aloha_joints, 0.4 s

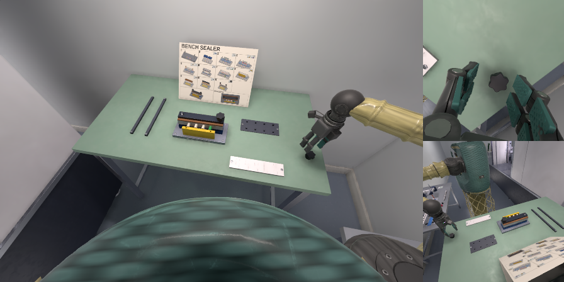R joints 68 87 102 126 -97 -82 23, 524 -462 92, 1 0 -100, 29 -96 0, 56. Torso joints 719. Base. Head -3 54. Camera 123 -5 698, 59 -3 -81, -5 -100 0
[1.186, 1.514, 1.780, 2.205, -1.697, -1.434, 0.405, 0.50, 0.719, 0.000, 0.000, 0.000, -0.055, 0.940]

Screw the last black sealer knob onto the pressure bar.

[1.168, 1.545, 1.741, 2.192, -1.726, -1.385, 0.300, 0.50, 0.719, 0.000, 0.000, 0.000, -0.055, 0.940]
